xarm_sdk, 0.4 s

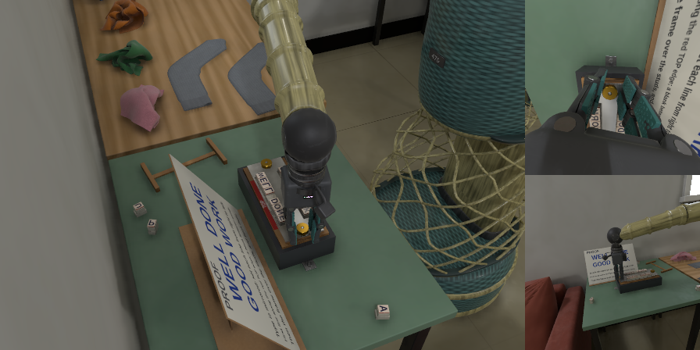R 705 323 86, 1 0 -100, 97 -25 0, 30. Camera 973 863 822, -24 -67 -70, -94 35 -2
arm.set_servo_cartesian([705.1, 323.2, 85.7, 179.7, -0.3, 75.6])
arm.set_gripper_position(225)

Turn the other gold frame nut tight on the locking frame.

arm.set_servo_cartesian([695.5, 322.6, 84.9, 179.8, -0.3, 125.1])
